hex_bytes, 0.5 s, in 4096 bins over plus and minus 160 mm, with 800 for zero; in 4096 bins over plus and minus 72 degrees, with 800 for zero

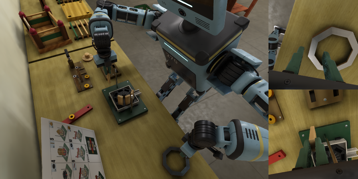R -134 604 593, 0 100 0, 89 0 46, 11. L 255 690 189, 0 100 0, -77 0 -64, 40. Base. Camera 1566, 2 79 61, 100 -3 0

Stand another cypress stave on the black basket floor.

28B76C79C800800800FFF800800800800800800A3A800800800
